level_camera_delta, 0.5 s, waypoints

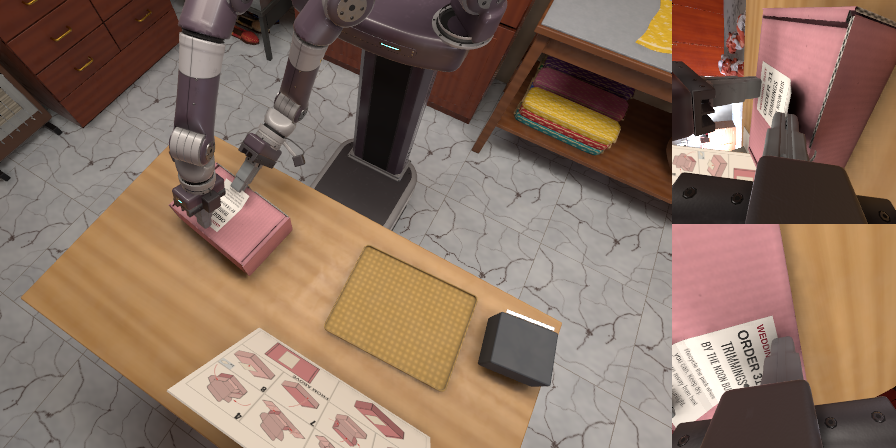R -290 767 357, -17 96 -23, -61 -28 -74, 0. L -219 762 447, -57 47 -68, 29 88 37, 0. Base. Camera 1656, 1 91 42, 100 -1 0

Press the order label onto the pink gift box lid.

R500503500500500500500 L501496501500500501515 B500500500
